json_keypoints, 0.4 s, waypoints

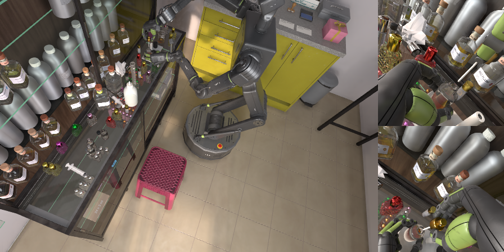R 620 -56 160, 1 0 -100, 99 -16 1, 15, tips 16 31 124, 24 61 125, 7 61 125, -10 43 56, -22 42 51. L 621 -53 46, 70 -58 -42, -63 -77 1, 28, tips 15 -25 124, 23 -66 125, 6 -69 125, -10 -40 60, -21 -41 54. Base. Camera 313 1059 1142, -5 -50 -86, -97 -18 16
{"right": {"points": [618.9, -56.1, 279.9, 602.3, -53.0, 159.8, 637.3, -58.5, 160.0], "thumb": [15.6, 30.7, 124.1], "index": [23.8, 61.4, 125.0], "middle": [7.0, 60.7, 125.2], "ring": [-10.5, 42.6, 55.9], "little": [-22.0, 41.7, 51.0]}, "left": {"points": [536.5, 16.1, 96.1, 605.5, -71.9, 46.4, 635.7, -34.9, 45.7], "thumb": [15.3, -24.9, 124.1], "index": [23.4, -66.5, 125.4], "middle": [5.8, -68.7, 125.1], "ring": [-9.6, -40.0, 59.6], "little": [-20.7, -40.5, 54.1]}, "base": [0.0, 0.0, 0.000]}

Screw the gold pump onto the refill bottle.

{"right": {"points": [617.3, -53.5, 269.6, 608.6, -52.7, 149.4, 628.8, -56.0, 149.7], "thumb": [17.2, 50.3, 117.5], "index": [21.7, 52.6, 122.1], "middle": [6.1, 49.7, 120.5], "ring": [-10.7, 42.9, 55.6], "little": [-21.2, 40.8, 51.5]}, "left": {"points": [536.5, 16.1, 96.1, 610.0, -66.3, 46.1, 631.0, -40.5, 45.7], "thumb": [18.1, -52.3, 114.9], "index": [21.6, -51.7, 120.6], "middle": [5.3, -54.0, 119.3], "ring": [-10.0, -41.3, 56.9], "little": [-20.8, -40.4, 52.4]}, "base": [-0.2, 0.2, 0.000]}
